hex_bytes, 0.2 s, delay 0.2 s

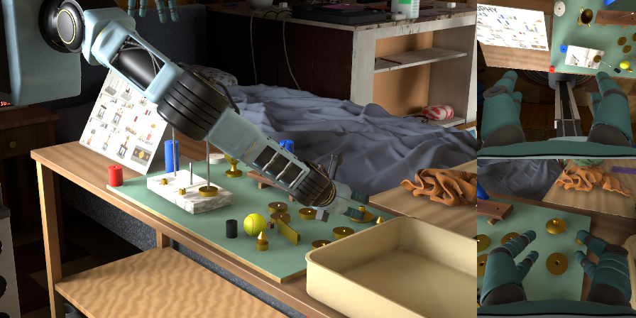R 228 574 1412, 46 50 73, 84 0 -54, 59, tips 19 -38 131, 19 38 131, -19 38 131, -19 -38 132. L -217 211 1794, 0 100 0, 70 0 -72, 112, tips 19 66 131, 19 -66 131, -19 -66 131, -19 66 131. Base. Camera 654, 0 31 95, 100 0 0

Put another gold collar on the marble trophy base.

7697F9855800800800789800800800800800800800800800800800800800800800800800800000800800800800800800800800800800800800800800800
